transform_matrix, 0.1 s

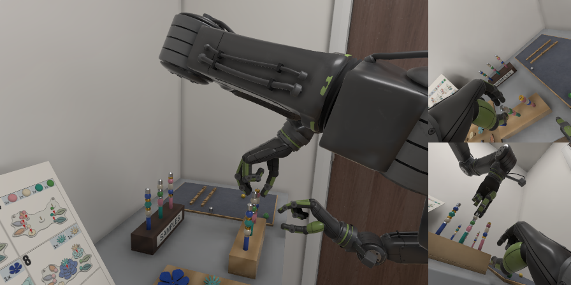R 447 128 59, 41 87 -26, 27 16 95, 15, tips 15 26 125, 15 68 125, 7 43 74, -10 40 66, -22 39 60. L 410 231 163, -1 7 -100, -51 -86 -5, 21, tips 15 -29 125, 24 -64 125, 6 -65 126, -10 -40 65, -21 -39 59. Base. Camera -140 470 404, 95 -23 -21, -23 -97 3
right matrix: -0.871 0.269 0.412 0.447 0.461 0.155 0.874 0.128 0.171 0.950 -0.259 0.059; gripper: 0.015; thumb: 0.015 0.026 0.125; index: 0.015 0.068 0.125; middle: 0.007 0.043 0.074; ring: -0.010 0.040 0.066; little: -0.022 0.039 0.060
left matrix: 0.859 -0.512 -0.009 0.410 -0.510 -0.857 0.069 0.231 -0.043 -0.054 -0.998 0.163; gripper: 0.021; thumb: 0.015 -0.029 0.125; index: 0.024 -0.064 0.125; middle: 0.006 -0.065 0.126; ring: -0.010 -0.040 0.065; little: -0.021 -0.039 0.059
base: 0.000 0.000 0.000

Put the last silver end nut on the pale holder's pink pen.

right index: 0.015 0.068 0.126; little: -0.021 0.039 0.060
left matrix: 0.859 -0.512 -0.005 0.411 -0.511 -0.858 0.049 0.231 -0.030 -0.039 -0.999 0.172; thumb: 0.015 -0.028 0.125; index: 0.024 -0.065 0.125; middle: 0.007 -0.065 0.125; ring: -0.010 -0.040 0.066; little: -0.021 -0.039 0.060
